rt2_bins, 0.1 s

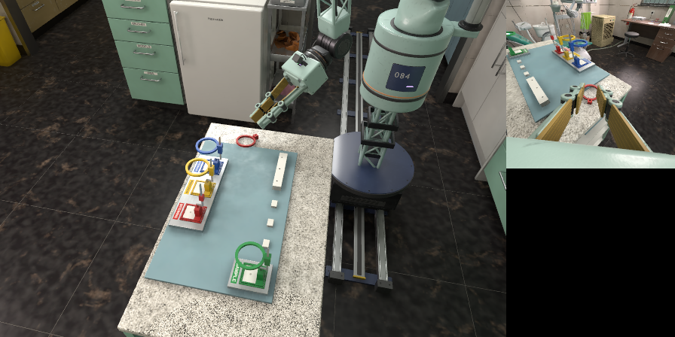R 597 -508 79, 63 -58 -52, -72 -69 -10, 33. Base. Camera 1478 -346 788, -67 -14 -73, -21 98 0

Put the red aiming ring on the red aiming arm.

0 128 128 126 128 128 128 207 128 128 128
